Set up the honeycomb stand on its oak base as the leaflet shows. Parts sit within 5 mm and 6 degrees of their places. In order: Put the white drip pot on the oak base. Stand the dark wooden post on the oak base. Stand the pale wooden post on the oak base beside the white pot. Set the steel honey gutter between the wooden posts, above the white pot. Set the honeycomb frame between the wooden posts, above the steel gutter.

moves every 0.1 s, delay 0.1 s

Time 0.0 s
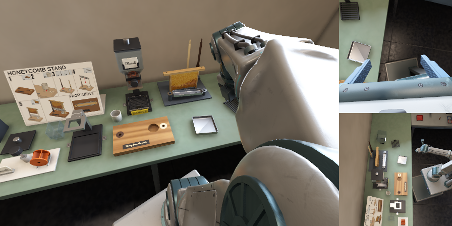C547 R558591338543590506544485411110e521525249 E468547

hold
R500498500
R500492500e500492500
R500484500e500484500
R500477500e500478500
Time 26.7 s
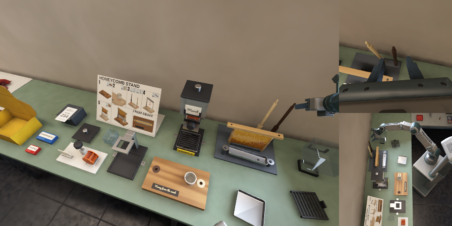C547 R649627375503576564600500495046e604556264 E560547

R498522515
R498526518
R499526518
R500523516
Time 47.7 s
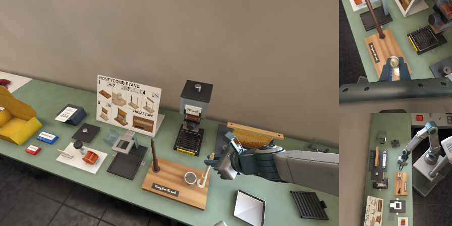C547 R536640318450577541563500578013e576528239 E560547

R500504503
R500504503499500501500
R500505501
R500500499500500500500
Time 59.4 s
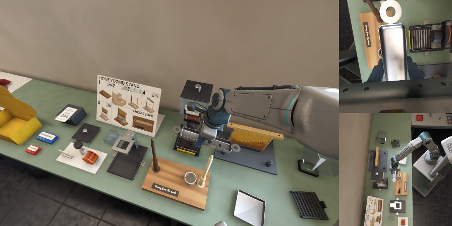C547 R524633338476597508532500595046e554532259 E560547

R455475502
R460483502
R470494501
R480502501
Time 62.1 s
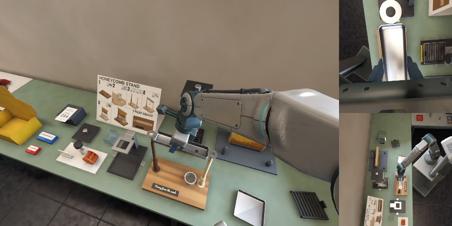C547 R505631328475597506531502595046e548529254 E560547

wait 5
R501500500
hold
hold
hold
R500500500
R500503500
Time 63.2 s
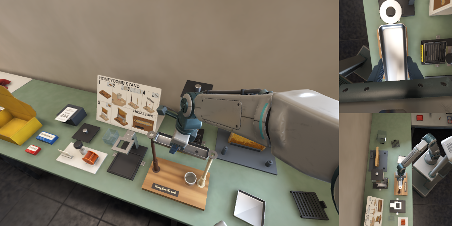C547 R505632328475597506531502595046e548529254 E560547

R500505500
R500505499
R500505499
R500505500
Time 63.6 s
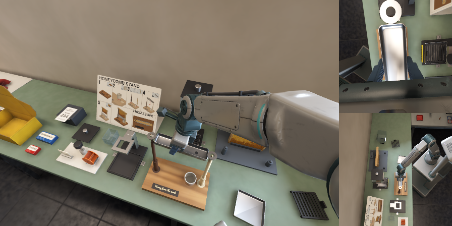C547 R505634328475597506531502595046e548530255 E560547

R500506500
R500506500
R500505500
R501505500
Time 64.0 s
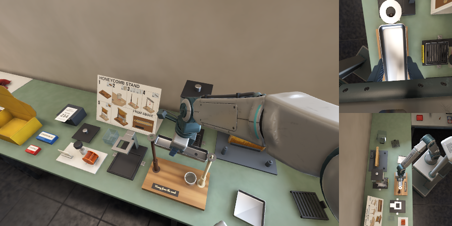C547 R505637328475597506531502595046e548531257 E560547

R501505500
R500505499
R500505499
R500506499
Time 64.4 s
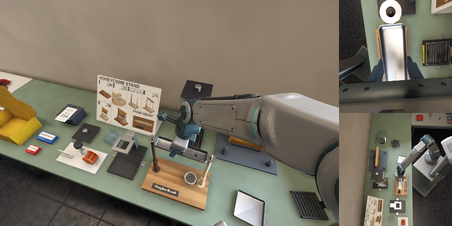C547 R505639328475597506531502595046e548531258 E560547

R500506500
R500506500e503503505
R500505500
R501505500
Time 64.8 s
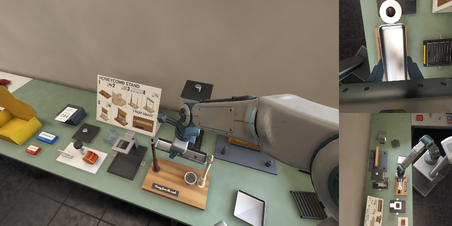C547 R505642328475597506531502595046e548532260 E560547

R501505500
R500506500
R500505500
R500505499
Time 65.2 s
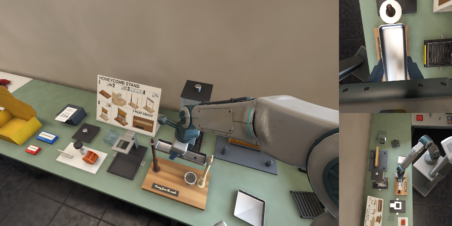C547 R505644328475597506531502595046e548533261 E560547

R501503499
hold
hold
R500500500
hold
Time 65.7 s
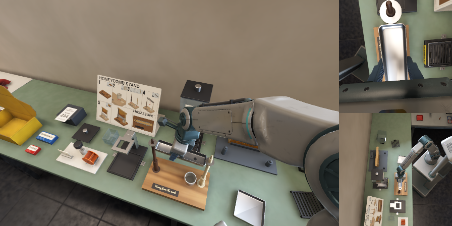C547 R505645328475597506531502595046e548533262 E560547

R500502500
R500507500
R500516500
R500526500
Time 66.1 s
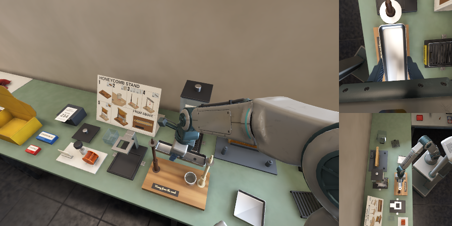C547 R505647328475597506531502595046e548535264 E560547

R500533499
R500537499
R500537500
R501538500
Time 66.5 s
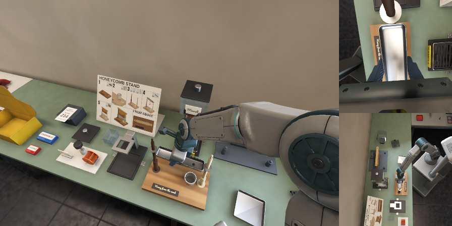C547 R505661328475597506531502595046e547541273 E560547

R501537500
R500535499
R500529500
R500522500
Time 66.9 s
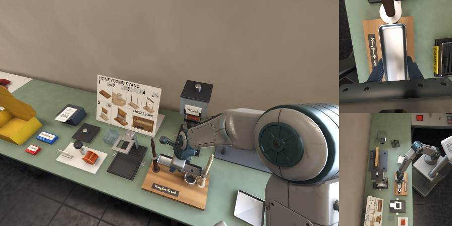C547 R505676328475597506531502595046e546549281 E560547

R500515500
R500508499
R500503500
hold
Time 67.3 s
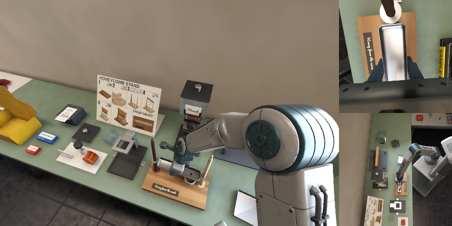C547 R505682328475597506531502595046e545551284 E560547

hold
hold
R500500500500500500520
hold
hold
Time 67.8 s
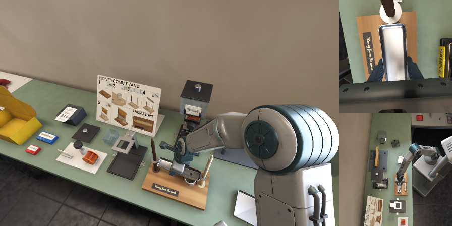C547 R505682328476597506531502595065e545551284 E560547

R501500499
hold
hold
hold
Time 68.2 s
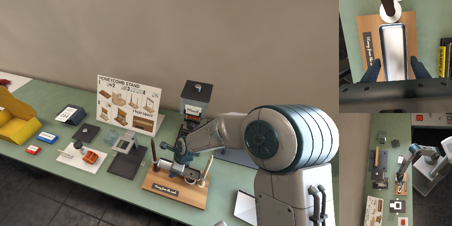C547 R505682328476597506531502595066e545551284 E560547

R500494500
R500485500
R500473500
R500463500e506479479
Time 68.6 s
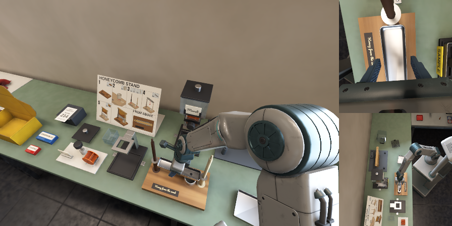C547 R505677328476597506531502595066e546548280 E560547

R501456500e508477475
R505455502
R515460505500500501500
R526466509500500502500
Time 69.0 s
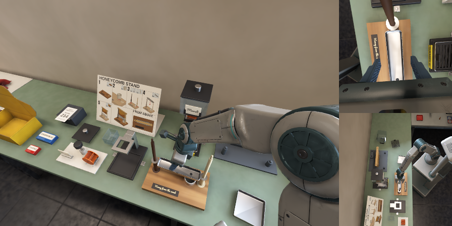C547 R507659329475597506531502595066e550539271 E560547

R538472514501500504500
R546476517502500504500
R550479518502500504500
R550479518501500504500
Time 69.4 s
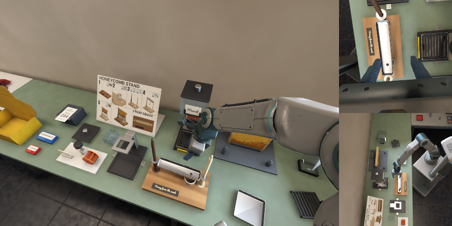C547 R525648335470595508531501595066e561536265 E560547

R550479519501500504500
R550480519501500504500
R551485519502501504500
R551491520502501504489
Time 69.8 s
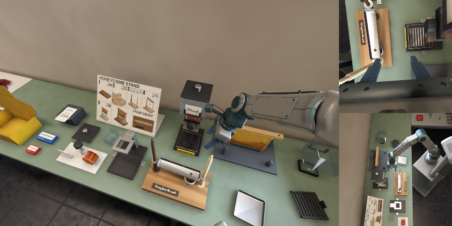C547 R548640344464593511532501595066e571537264 E560547

R552498521501500504500e532517508
R552502523501500504500
R552505524502501504500
R550505524502501504500
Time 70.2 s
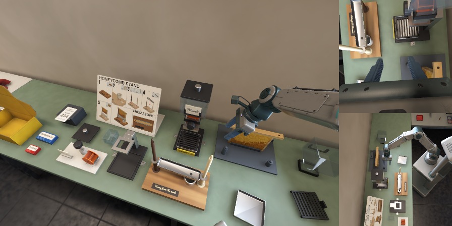C547 R567640353459590513532501595055e584545268 E560547

R550505524502500504500
R551505525502500504500
R551505525502500504500
R550505524502500504500
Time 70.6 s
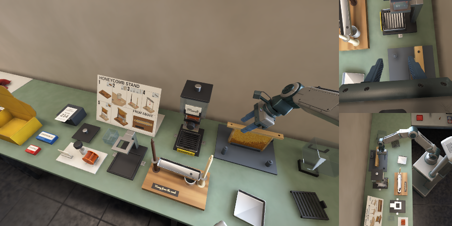C547 R588642363453587515532500595055e595559274 E560547

R548505523501500504500
R544504522501501503500
R533503517501501502500
R521501511501500502500
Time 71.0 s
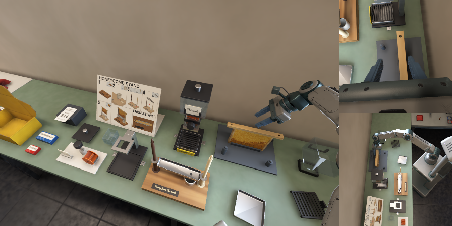C547 R606644371449584517532501595055e602576282 E560547

R510500505501500501500
hold
hold
hold
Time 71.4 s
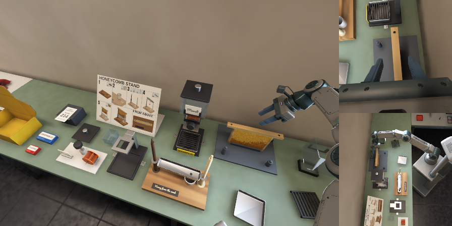C547 R609644373448584517532500595055e603580284 E560547

R500505500
R501511500
R501521500
R501529500
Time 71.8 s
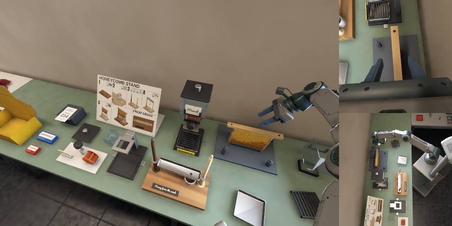C547 R609648373448584517532500595055e603581284 E560547

R501534500
R501534501500499500500
R499530501
R498526501
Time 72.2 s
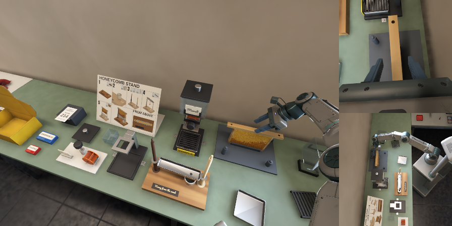C547 R609662373448584517532501595055e605588286 E560547

R498519500
R499515500
R499511500
R499507500
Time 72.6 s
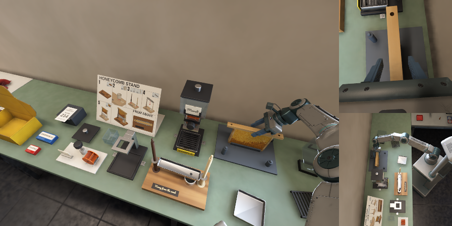C547 R608669373448584517532500595055e605592287 E560547

hold
R500501500
R500500500500500500460
R500500500500500500460
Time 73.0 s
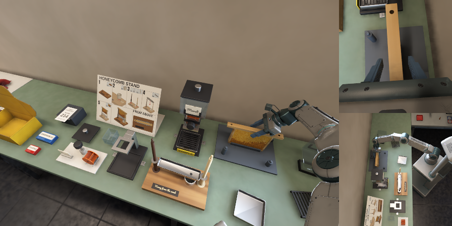C547 R608670373448584517532500595040e605592287 E560547

R500499500500500500460
hold
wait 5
R500495500
R500490499
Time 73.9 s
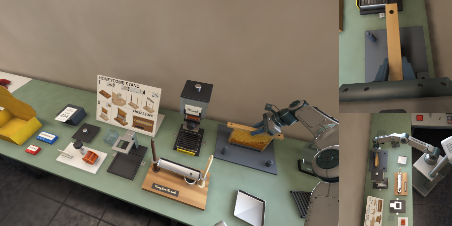C547 R608670373448584517532501595026e605592287 E560547

R499479498
R497470495
R491463488e500464484
R483462480e501454476
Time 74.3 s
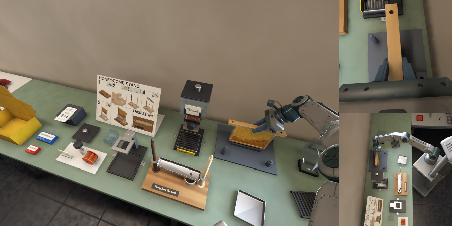C547 R607660371448584517532501595026e604583283 E560547

R475463471e497446471
R470466465
R468467463500500500500
R467468463
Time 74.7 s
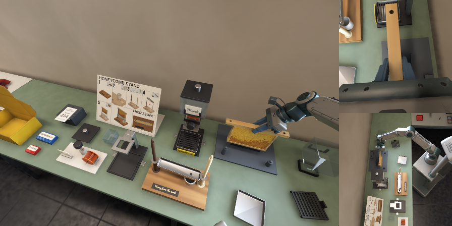C547 R595646358449584517532500595026e602561271 E560547

R465471464
R462477465
R458485468
R454491471
